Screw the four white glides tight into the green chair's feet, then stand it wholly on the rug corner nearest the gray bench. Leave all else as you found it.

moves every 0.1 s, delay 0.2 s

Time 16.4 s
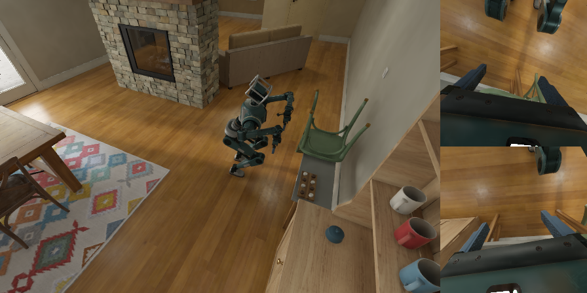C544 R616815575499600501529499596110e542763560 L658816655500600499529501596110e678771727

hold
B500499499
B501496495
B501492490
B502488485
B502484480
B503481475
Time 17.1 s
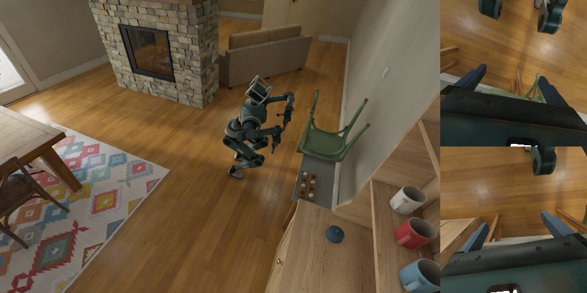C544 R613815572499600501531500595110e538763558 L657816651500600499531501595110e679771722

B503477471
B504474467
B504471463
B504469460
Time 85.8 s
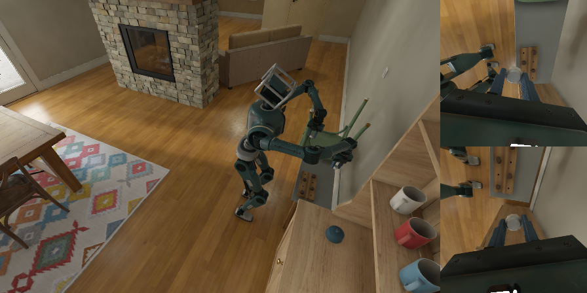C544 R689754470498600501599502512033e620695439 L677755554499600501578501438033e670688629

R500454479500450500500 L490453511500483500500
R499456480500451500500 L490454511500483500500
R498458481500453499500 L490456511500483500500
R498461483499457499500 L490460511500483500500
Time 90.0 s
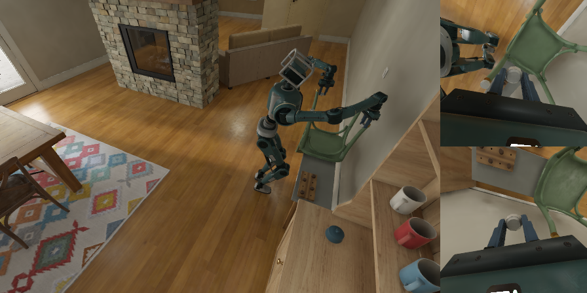C544 R748717535500600500494500600033e679683515 L717717644500600500600500493033e699676716

B512538507
B511537507
B511536507
B511536507
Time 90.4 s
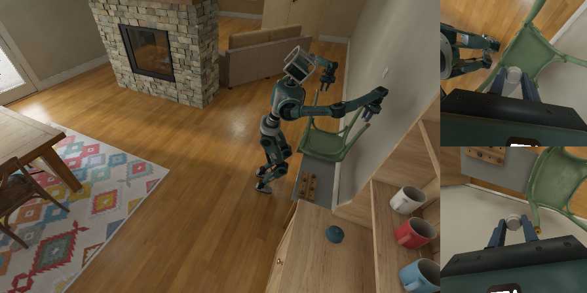C544 R761717554500600500492500600033e690683531 L726717662500600500600500496033e706676732

B511534506
B510533506
B509531506
B509530505
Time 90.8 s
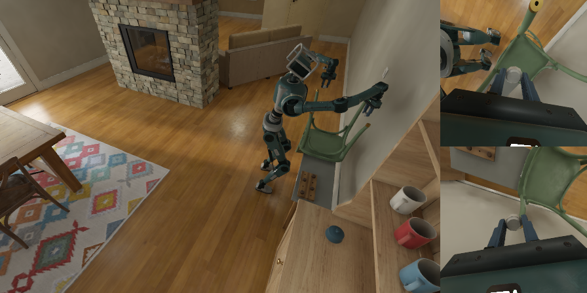C544 R770717570500600500490500599033e700683545 L734717677500600500600500498033e712676746

B509527505
B508526505
B507524504
B506521504
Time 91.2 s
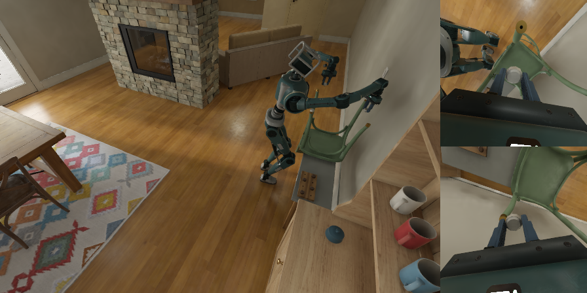C544 R777717581500600500489500599033e708683557 L739717688500600500600500499033e717676759

B506519504
B506517503
B505515502
B504512502
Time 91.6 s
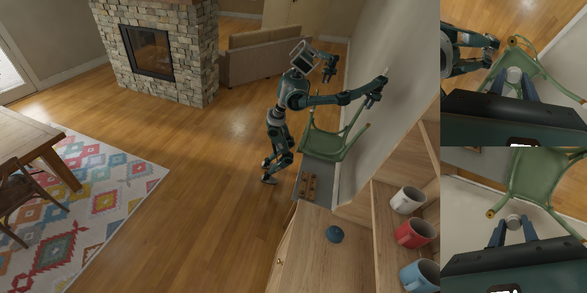C544 R782717590500600500487500599033e714683566 L743717697500600500600500500033e721676767

B503509502
B502507502
B501505501
hold
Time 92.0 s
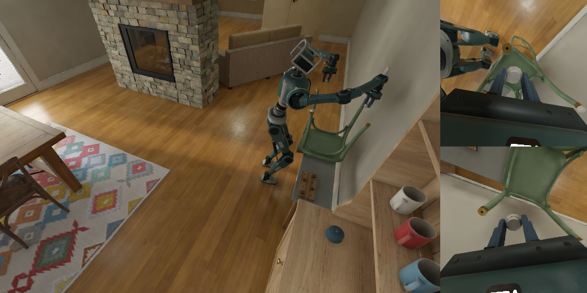C544 R784717595500600500487500599033e717683570 L745717701500600500600500501033e722676771

hold
hold
R502505492500502500500 L498504500500501500500
R503510484500505500500 L496509502500502500500
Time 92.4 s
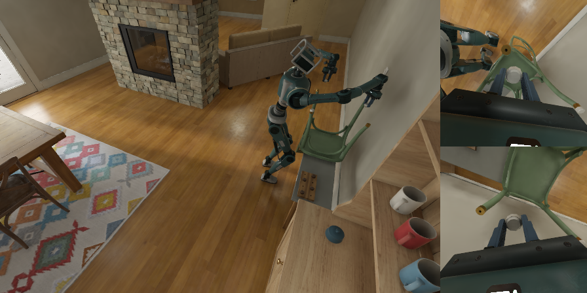C544 R785717595500600500487500599033e717683570 L745717702500600500600500501033e722676772

R505516475500508500500 L493514503500503500500
R506519469500510500500 L491518503500504500500
R507523464500512500500 L490521503500505500500
R508523463500512500500 L490521503500505500500
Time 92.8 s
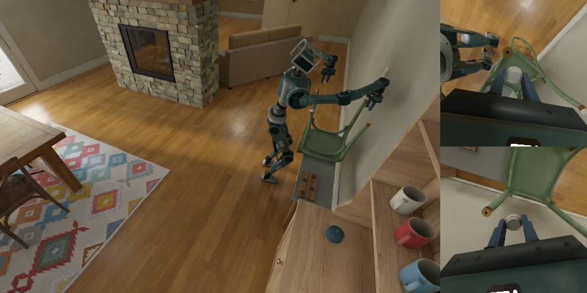C544 R786723586500600500498500600033e716687567 L742723703500600500600500496033e722679774

R507521466500511500500 L491519504500504500500
R506517472500509499500 L492516503500504501500
R504512480499506499500 L494511502
R502508486499504500500 L496507501500502500500
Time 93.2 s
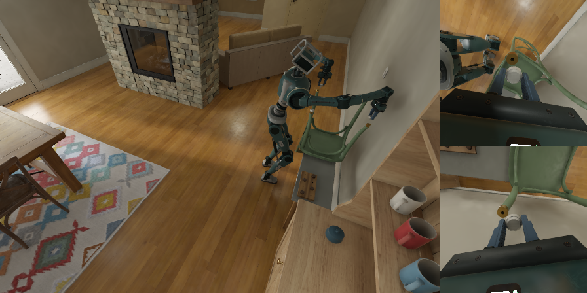C544 R789732572500600501514499599033e716691564 L739731704500600500599500490033e721683777

R501505493500502500500 L498504501
R501503497500501500500
L500501500
hold
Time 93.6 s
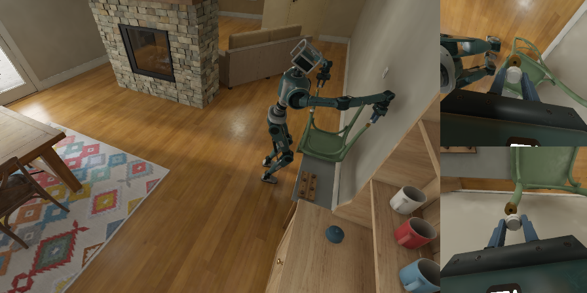C544 R790735567500600500518500598033e716693564 L738733705500600500599500488033e721684778

R500500500
hold
R499500500 L500500501
R494501500 L500502505
R489503500 L500504509
R490504500 L500505508
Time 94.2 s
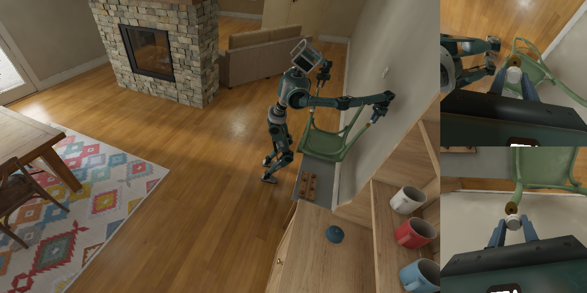C544 R789735567500600500518500598033e715693562 L738734705500600500599500488033e720685778

R494504500 L501505505
R498504500 L501505502
R499505500 L500505500
R500505500 L500505500
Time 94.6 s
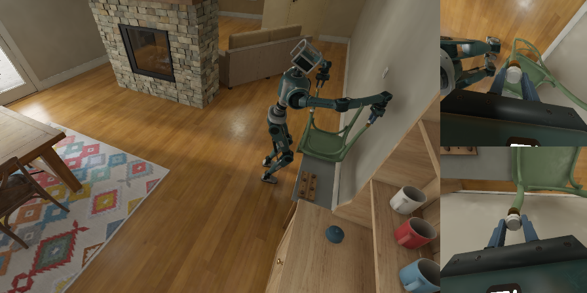C544 R786737567500600500518500598033e712694559 L738736708500600500599500488033e719687780

R500505500 L500505500
hold
R500501500 L500501500
R500500500
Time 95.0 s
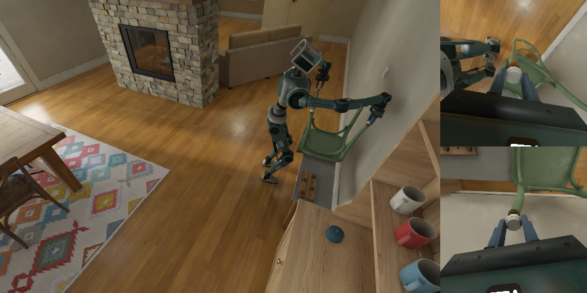C544 R786739567500600500518500598033e712694558 L738738708500600500599500488033e719688780

hold
R500501500500504500500 L500501500500504500500
R500503500500524500500 L500503500500524500500e500501501
R500505500500546500500 L499505500500546500500
R500504501501557500500 L499503500500557500500
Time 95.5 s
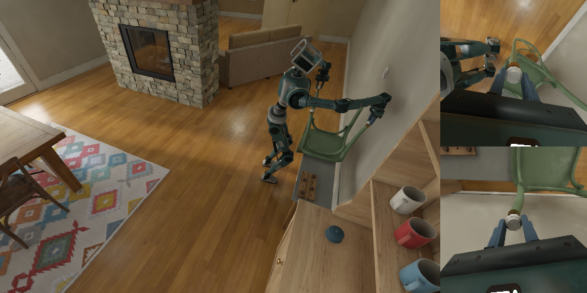C544 R786739568500600500524500597033e712695558 L738738708500600500598500482033e719688780

R501502500501558500500 L499502500500558500500e501504501
R501502500501558500500 L500502500499558500500
R501502500501559499500 L500502500500559501500
R501502500501558499500e499496500 L500502500500558500500e501504500
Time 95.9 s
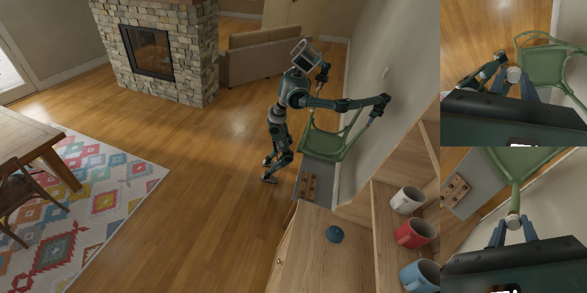C544 R786740568500600500588500548033e712694559 L738739708500600500553500415033e720690781

R502502500501559499500 L500502500499559500500
R502502500501558499500 L500502500500558501500
R502502500500559499500 L500502500500559501500e501502500
R502502500500559499500 L500502499500559501500
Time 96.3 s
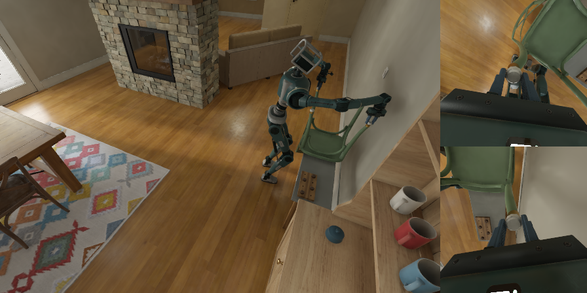C544 R786740568499600500593501465033e712693559 L738739708500600500470500404033e720692781

R502502499500559499500 L500502499500559501500
R502502499500558499500 L500502499500559501500
R502502499500558499500 L500502499500558501500
R502502499500559499500 L500502499500559501500e501502500
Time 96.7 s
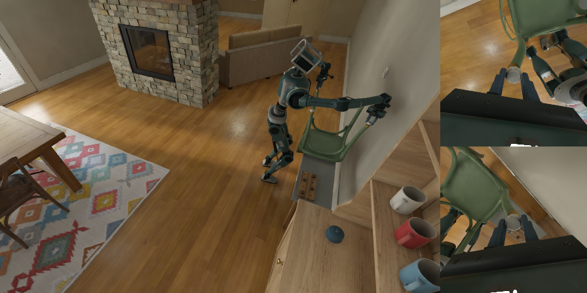C544 R786740568499600500523500403033e712692559 L738739709501600500404501471033e721694781

R502502499500559499500 L500502499500559501500
R501502499500558499500 L500502498500558501500
R501502499500558499500e498495500 L500502498500559501500
R501502499500559499500 L500502498500559501500e502502499
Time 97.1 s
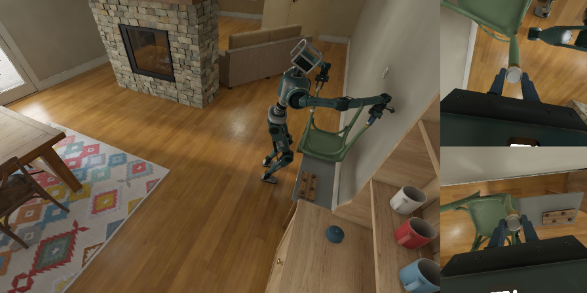C544 R786740567499600500449500414033e712692559 L738739709501600500411501545033e721695781

R501502499500559499500 L500502498500559501500
R501502499500558499500 L499502498500558501500
R501502499500558499500 L499502499500558500500
R501502499500558499500 L499502499501558500500e502501499
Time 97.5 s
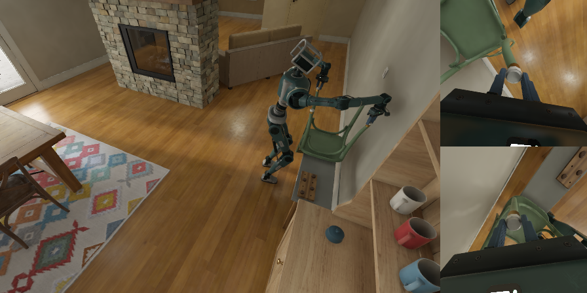C544 R786740567499600500401499484033e712690560 L738739708500600500477500597033e722697781

R500502499500558499500 L499502499501559501500
R500502499500559499500 L499502499500559500500
R500502499500554499513 L499502499500555500513
R500502499500534499500 L499502499501535500500
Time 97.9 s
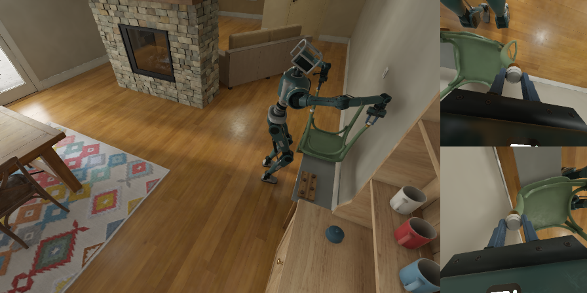C544 R786740567499600500423499564033e712688560 L738739708500600500560500580033e723698781

R501501499500513499500
R501499500
R500499501500496500500 L500499500500496500500e498496502
R500500501500475500500 L500499500500475500500e498495501
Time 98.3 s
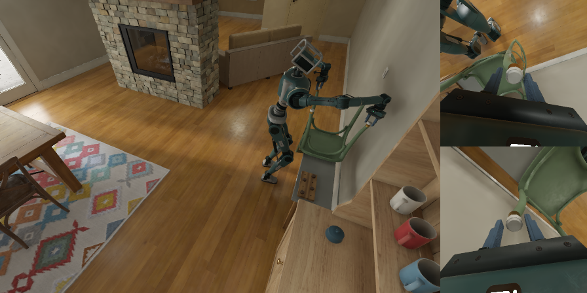C544 R786741567500600500456500590046e711688560 L738740708500600500587500549046e724699780

R501500500500453500500 L500499501500453500500
R501500500500442500500 L500500501500442500500
R501500500499440500500 L500500501500440500500e497495501
R500500500499441500500 L500500500500441500500
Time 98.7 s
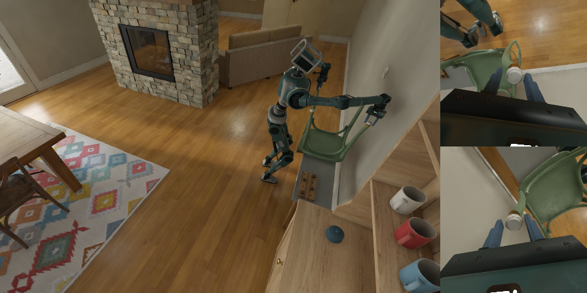C544 R786740567500600501420500560046e712689560 L738739708500600500555500583046e723698780

R500500500500440500500 L500500500500440500500
R500500500500441500500 L500500500500441500500
R500500500499441500500e499499499 L500500500500441500500e497497501
R500500501499440500500 L500500500500440500500
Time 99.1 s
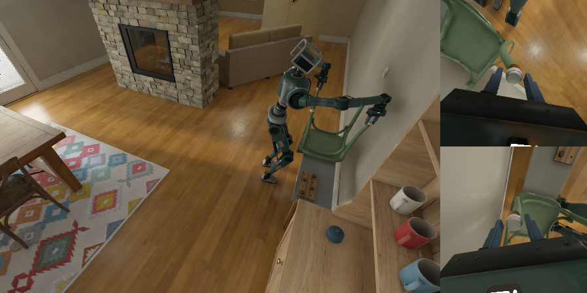C544 R787740567500600500403500476046e712691559 L738740708500600500470500595046e722696781

R500500501500440500500 L500500500500440500500
R500501500500441500500 L500500500500441500500e498495500
R500500499500441500500 L500500500500441500500
R500500500500440500500 L499500500500440500500
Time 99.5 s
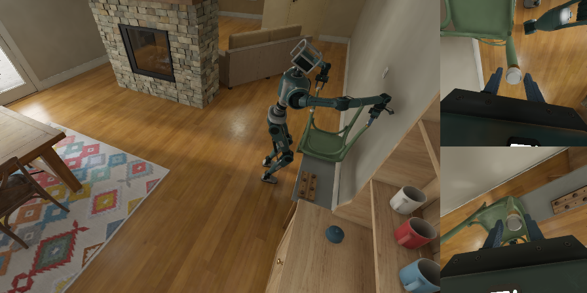C544 R787740568500600500457500410046e712691559 L738739708500600500407500537046e721694781

R500500500499440500500 L500500500501440500500e499496500
R500500500499440500500 L500500500501440500500
R500500500500440500500 L500500500500440500500
R500500500500440500500 L500500500500440499500e498495500
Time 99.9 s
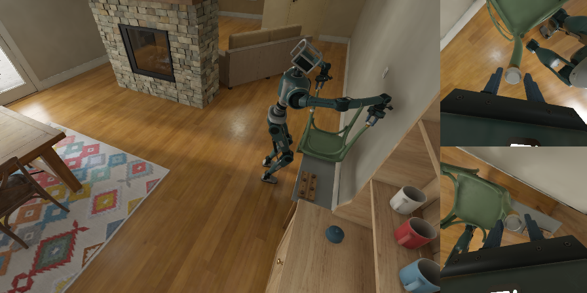C544 R787740567500600500543500410046e712693559 L738739708500600500412500452046e721693781

R500500500500440500500 L500500500501440500500
R500501500500440500500 L500500499500440500500
R500501500500441500500 L500500500500440500500e497495500
R500500500499440500500 L500500500500440500500
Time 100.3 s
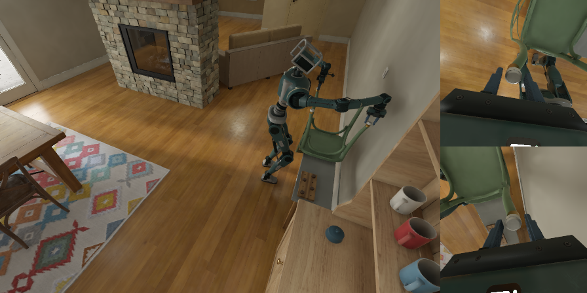C544 R787740567500600500599500487046e712694558 L738739708500600500493500400046e720691781

R500500500499440500500 L500500500500440500500
R500500500500439500500 L500500500501440500500
R500500500500444500476 L500500500501444500476e499494499
R500500499500464500500 L500500500500464500500
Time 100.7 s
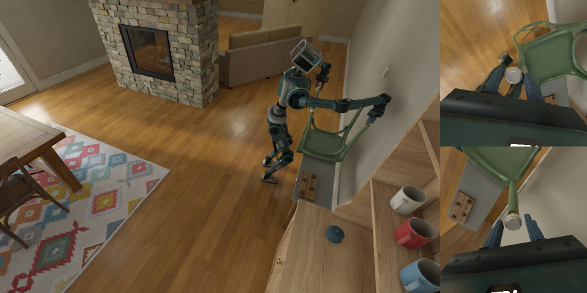C544 R787740568500600500580500560046e712695558 L738739708500600500565500424046e720690781

L500500500500487500500
hold
hold
hold
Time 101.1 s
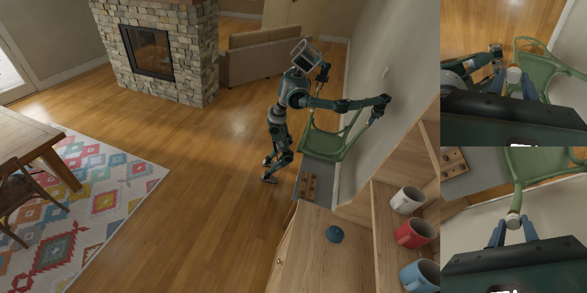C544 R787740567500600501547499588033e712695558 L738739708500600500591500458033e719689781

R500500500500525500500 L500500500500525500500
R500500500500549500500e500494501 L500500500500550500500
R500500500500559500500 L500500500500559500500
R500500500500559500500 L500500500500559500500e501503500
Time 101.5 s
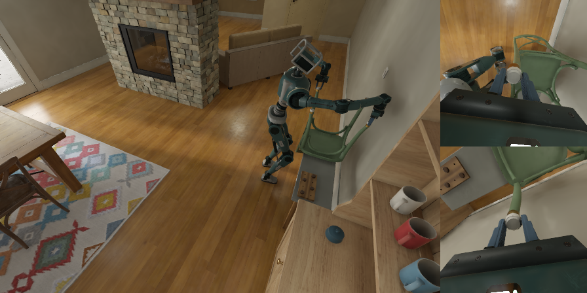C544 R787740567500600500582500558033e712694558 L738739708500600500562500422033e720690781

R500500501501559500500 L501500500500559500500
R500500501501560500500 L501500500500560500500
R501500501501560500500 L501500499500560500500e502502500
R501500501501560500500 L501500499500560500500
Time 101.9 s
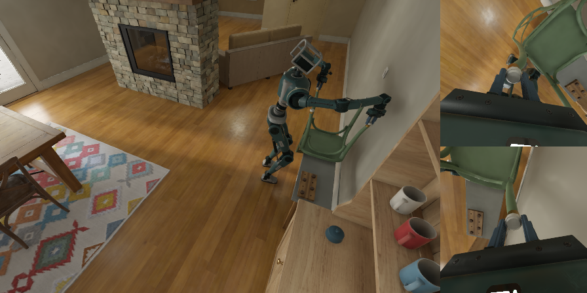C544 R786740567500600500599500484033e712694558 L738739708500600500490500401033e720692781

R501500501501560500500 L501500499500560500500
R502500501501559499500 L501500499500559501500e502503500
R502500500501560499500 L500500498500560501500
R502500500501560499500 L500500498500560500500
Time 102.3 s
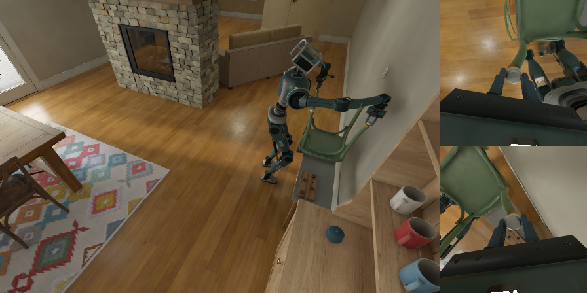C544 R786741567499600499540500409033e712693559 L738739709500600500411500454033e721693781

R502500500501560499500 L500500498499561501500e501502500
R502500500501560499500 L500500499500560501500
R502500500501560499500e499495501 L500500499500560501500
R502500499501560498500 L500500499500560501500
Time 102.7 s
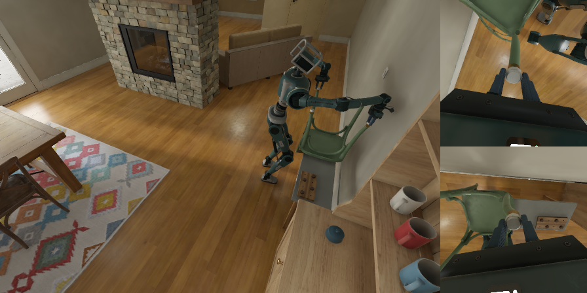C544 R786741568499600500464499407033e712692559 L738740708500600500405500531033e721694781

R502500499501560498500 L500500499500560501500
R501500499500560499500 L500500499500559501500e501502500
R501500499500560499500 L499500499500560501500
R501500498500560499500 L499500499500560501500
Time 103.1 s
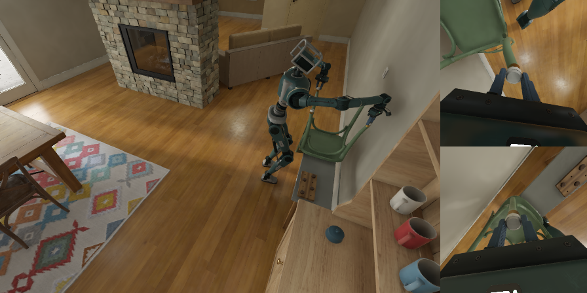C544 R786741568499600500405499469033e712690560 L738740708501600500464500593033e722696781

R501500498500561499500 L499500499500561501500e502502499
R500500498500560499500 L499500500500560501500
R500500498500560499500 L499500500500560500500
R500500499500556499513e498493500 L499500500501555500513
